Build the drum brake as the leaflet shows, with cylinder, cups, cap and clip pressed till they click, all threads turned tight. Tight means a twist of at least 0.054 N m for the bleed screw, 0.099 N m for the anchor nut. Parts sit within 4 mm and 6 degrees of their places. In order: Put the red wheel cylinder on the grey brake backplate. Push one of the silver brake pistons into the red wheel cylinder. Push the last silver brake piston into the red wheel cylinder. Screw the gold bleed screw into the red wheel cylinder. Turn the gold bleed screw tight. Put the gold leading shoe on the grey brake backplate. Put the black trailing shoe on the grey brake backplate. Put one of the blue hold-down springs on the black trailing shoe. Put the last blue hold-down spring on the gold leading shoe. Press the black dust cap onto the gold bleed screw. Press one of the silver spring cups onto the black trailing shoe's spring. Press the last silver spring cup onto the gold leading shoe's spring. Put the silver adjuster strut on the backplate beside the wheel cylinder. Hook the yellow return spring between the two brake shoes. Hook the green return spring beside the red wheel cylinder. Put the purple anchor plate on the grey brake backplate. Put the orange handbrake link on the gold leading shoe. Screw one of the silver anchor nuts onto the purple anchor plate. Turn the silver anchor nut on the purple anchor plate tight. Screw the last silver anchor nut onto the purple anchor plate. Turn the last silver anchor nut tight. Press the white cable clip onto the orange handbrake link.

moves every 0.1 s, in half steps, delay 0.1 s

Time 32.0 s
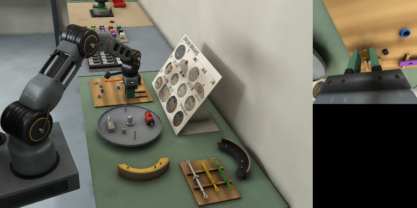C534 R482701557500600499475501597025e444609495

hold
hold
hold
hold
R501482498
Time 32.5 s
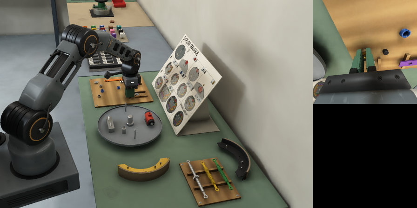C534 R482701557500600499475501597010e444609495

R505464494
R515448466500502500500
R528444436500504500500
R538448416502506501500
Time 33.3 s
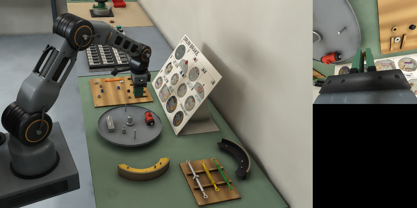C534 R494683531500600500481500598010e443595478

R544480401497508500500
R543488402498506499500
R540498410500506500500
R526512442
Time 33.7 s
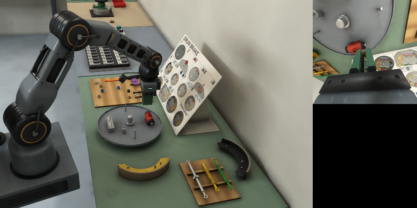C534 R503680509500600500486500599010e444589467

R512524474
R505518494
R501508498
hold
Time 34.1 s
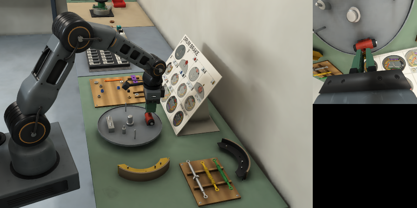C534 R506683504500600500487500599010e446589464

hold
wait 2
R499504502
R497508500500502500500
R498508499
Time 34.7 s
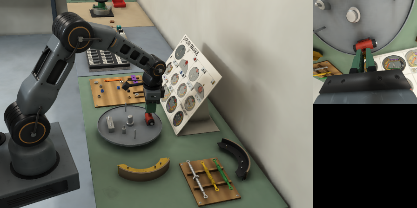C534 R506684504500600500487500599010e446589465

R500506500
hold
hold
hold
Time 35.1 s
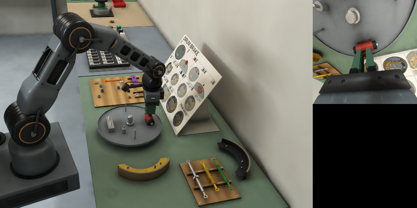C534 R505685504500600500488500599010e447590465

R502500501501530498500
R502500501501562498500
R502500501500586500500
R500500503500602500500
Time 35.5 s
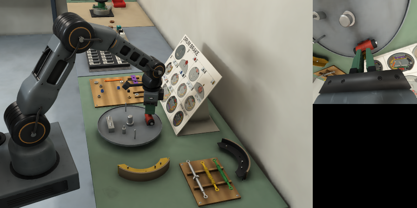C534 R505685504500600500511500599010e447590465

R500500503500608497500
R500500503500610497500
R503500502500610500500
R503500502500610500500
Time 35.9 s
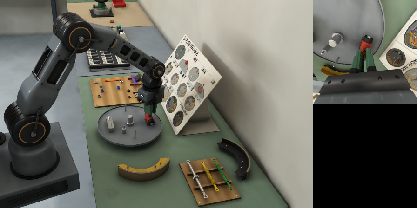C534 R505685504500600500572500569010e447590465

R503500502500610497500
R503500502500610497500
R503500502498612499500
R503500502500612500500
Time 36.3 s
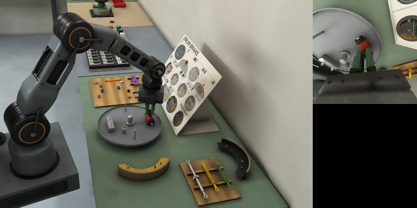C534 R505685504500600499598500483010e447590465

R503500502500610497500
R503500502500610497500
R503500502501610498500
R504500501501610498500
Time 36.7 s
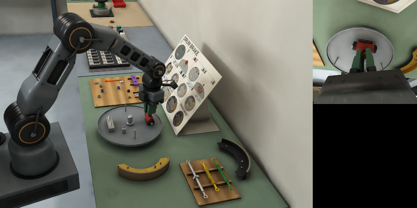C534 R505685504499600499552500415010e447590465

R504500501500610497500
R504500501500610497500
R504500501500610497500
R504500501498612499500
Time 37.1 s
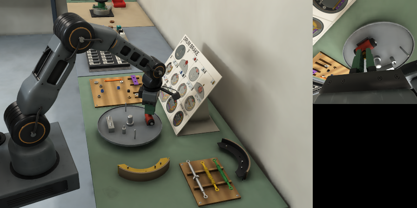C534 R505685504499600500482500402010e447590465

R503500500498610499500
R503500500500610497500
R503500500500610497500
R503500500498610499500
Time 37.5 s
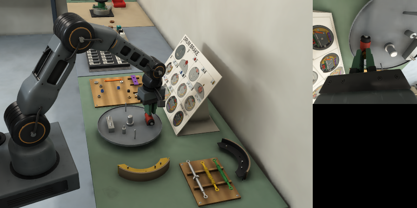C534 R505685504499600500415499448010e447590465

R503500500498610499500
R503500500500608497500
R503500500500594497500
R502500501498574499500
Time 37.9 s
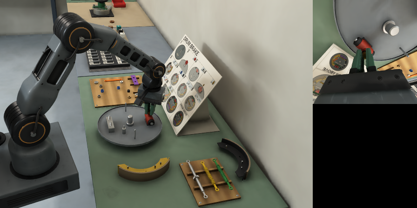C534 R505685504500600500408500538010e447590465

R502500501498542499500
hold
hold
R502500501500500500510
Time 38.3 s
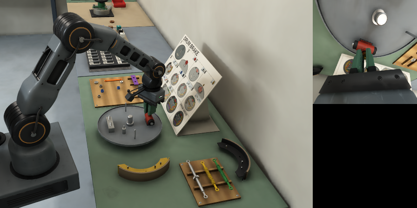C534 R505685504500600500426500568010e447590465

R502500501500500500508
hold
hold
hold
hold
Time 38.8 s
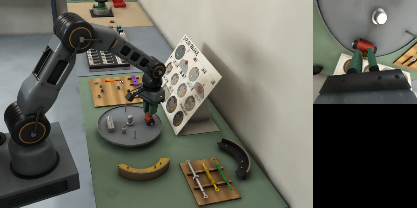C534 R506685504500600500427500568018e447590465

R500500497500494500500
R501500498500470500500
R500500500500440500500
R500500500500414500500
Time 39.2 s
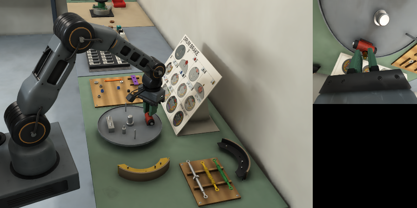C534 R506685504500600500420500560018e447590465

R500498500502398501500
R500498500502390501500
R500500500500388500500
R500500500500390500500
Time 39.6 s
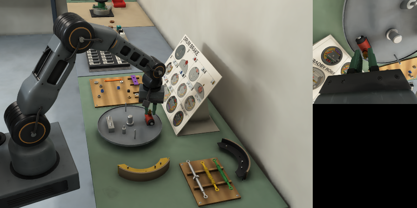C534 R506685504500600500400500490018e447590465

R500500500499390502500
R500500500499390502500
R500500500502388501500
R500500500502388501500
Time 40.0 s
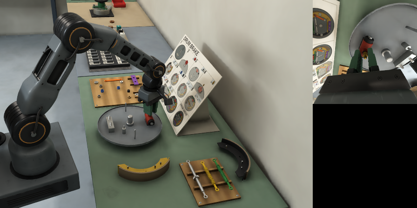C534 R506685504500600500433499425018e447590465

R501500498500390500500
R500500500500390500500
R500500500499390502500
R500500500499390502500
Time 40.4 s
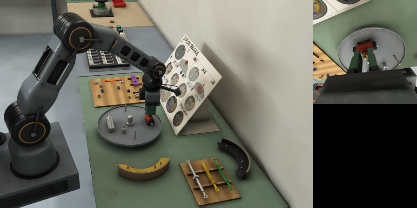C534 R506685504500600500523500403018e447590465

R500500500502388501500
R500500500502388501500
R500500500500390500500
R500500500500390500500
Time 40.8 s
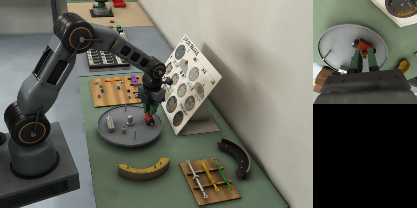C534 R506685504500600500583500444018e447590465

R500500500500390500500
R500500500500388500500
R500500500499388502500
R500500500500390503500
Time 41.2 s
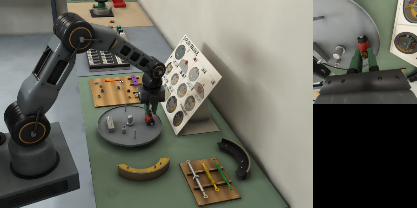C534 R506685504500600500593500536018e447590465

R500500500502392501500
R501500498500406500500
R500498500500426500482
R500500500500458500500
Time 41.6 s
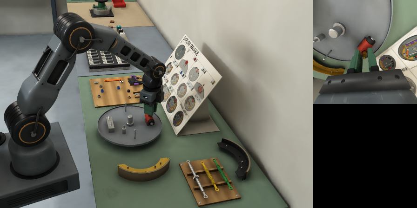C534 R506685504500600500547500588018e447590465

hold
R500500500500498500500
hold
hold
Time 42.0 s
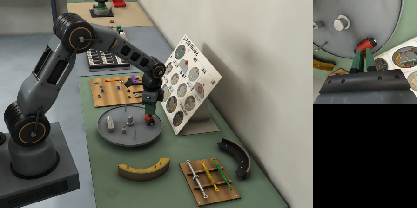C534 R506685504500600500522500598010e447590465

R500500500500506500500
R500500500500532500500
R500500500500560500500
R500500500500586500500
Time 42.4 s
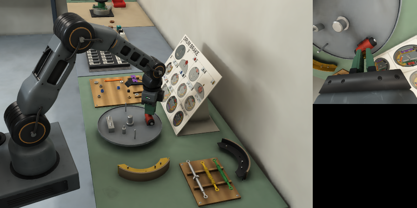C534 R506685504500600499532501595010e447590465

R502500501501604498500
R500500503501608498500
R500500503500610500500
R500500503498612499500
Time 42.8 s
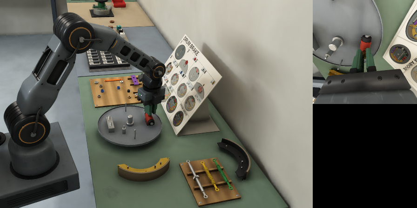C534 R506685503500600500587500549010e447590465

R502500501500612497500
R503500502500610497500
R503500502500610500500
R503500502501610498500
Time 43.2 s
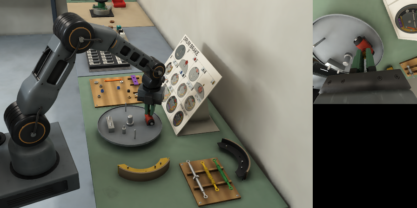C534 R505685503499600499594500466010e447590465

R503500502500612497500
R503500502500612497500
R503500502500612497500
R504500501500610497500
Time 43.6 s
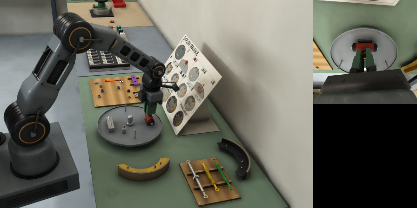C534 R505685504499600500536500407010e447590465

R504500501498610499500
R506500499498612499500
R506500499500612497500
R504500498500610497500
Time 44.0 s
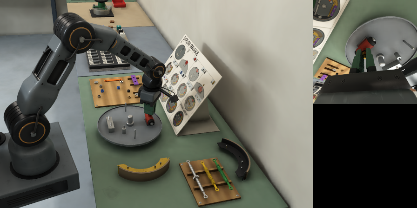C534 R505685504499600500454499411010e447590465

R504500498500610497500
R504500498498612499500
R504500498498612499500
R504500498498612499500
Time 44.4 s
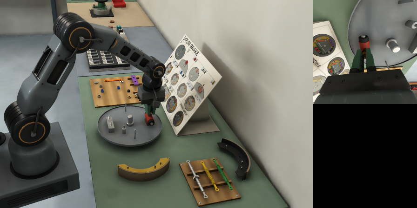C534 R505686504499600500403499476010e447590465

R502500497498608499500
R502500497498594499500
R502500497498572499500
R501500498498542499500
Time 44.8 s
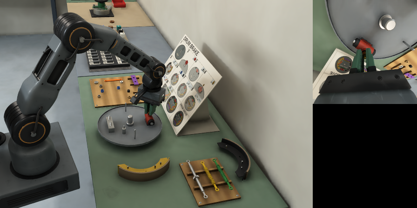C534 R506686504499600501415499553010e447590465

hold
hold
hold
R501500498498500499510
R501500498498500499508
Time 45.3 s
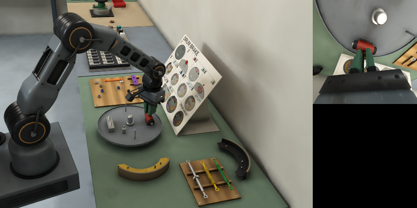C534 R506686504500600500427499568010e447590465

hold
hold
hold
hold
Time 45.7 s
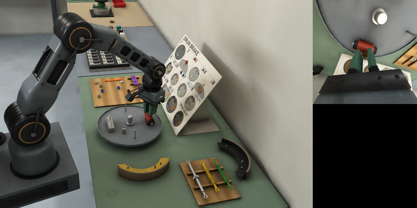C534 R506686504500600500427500568018e447590465

R500500500500482500500
R500500500500454500500
R500500500499426502500
R500500500500404503500
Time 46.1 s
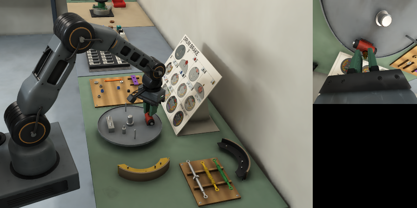C534 R506686504500600500417500555018e447590465

R500500500502392501500
R500500500502390501500
R500500500500390500500
R500500500500388500500
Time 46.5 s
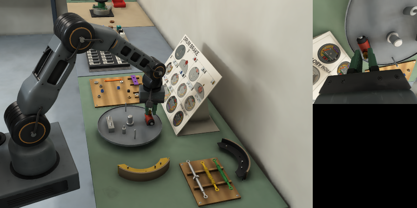C534 R506686504500600500400500490018e447590465

R500500500500388500500
R500500500500390500500
R500500500500390503500
R500498500500388503500
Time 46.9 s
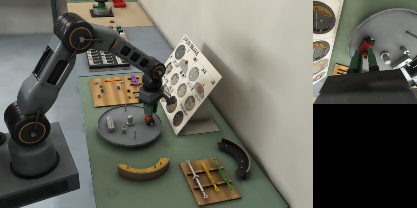C534 R506686504500600500451500413018e447590465

R500500500500388500500
R500500500500390500500
R500500500500390500500
R500500500502390501500
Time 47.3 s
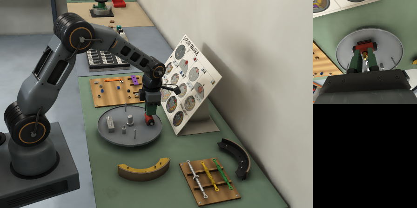C534 R506686504500600500533500406018e447590465

R500500500499388502500
R501500498500388500500
R500500500502390501500
R500498500500390500500
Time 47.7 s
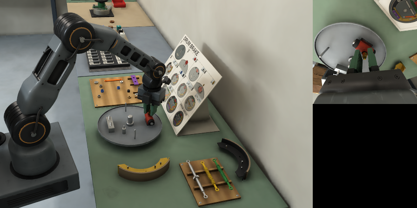C534 R506686504500600500593500463018e447590465

R500500500500388500500
R500500500499388502500
R500500500499390502500
R500500500502390501500
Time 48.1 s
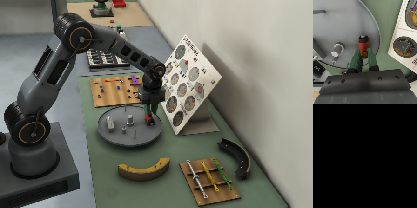C534 R506686504500600500589500546018e447590465

R498500499502398501500
R500500500500414500500
R500500500500442500482
R500500500500474500500
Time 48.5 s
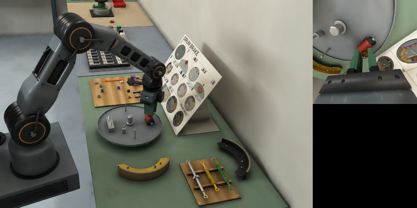C534 R506686504500600500533500594018e447590465

hold
hold
hold
hold
